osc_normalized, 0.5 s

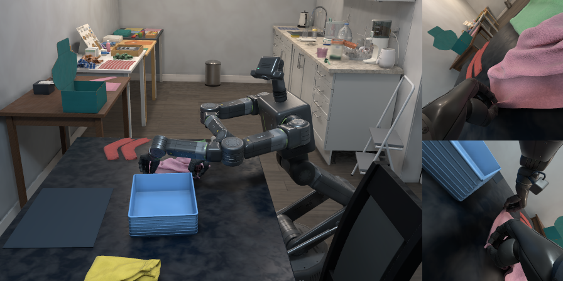R 503 121 775, 4 -24 -97, 99 -12 7, 1, tips 16 43 121, 20 60 124, 4 59 124, -13 58 121, -27 60 110. L 713 73 775, 16 -7 -98, -14 99 -9, 2, tips 16 -43 121, 21 -59 124, 4 -60 124, -12 -58 122, -28 -59 109. Base. Camera 844 1810 1632, -21 -90 -37, -98 22 2

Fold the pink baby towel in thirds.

[0.006, -0.002, -0.002, 0.000, 0.000, 0.000, 1.00, -0.002, 0.016, -0.005, 0.002, -0.014, 0.001, -0.001, -0.022, 0.002, 0.000, -0.015, -0.001, -0.001, -0.013, 0.000, 0.000, 0.000, 0.000, 0.000, 0.000, 0.000, 1.00, 0.000, -0.018, -0.007, 0.001, 0.022, 0.000, -0.002, 0.017, -0.002, 0.000, 0.013, 0.000, 0.000, 0.013, 0.000, 0.000, 0.000, 0.000]
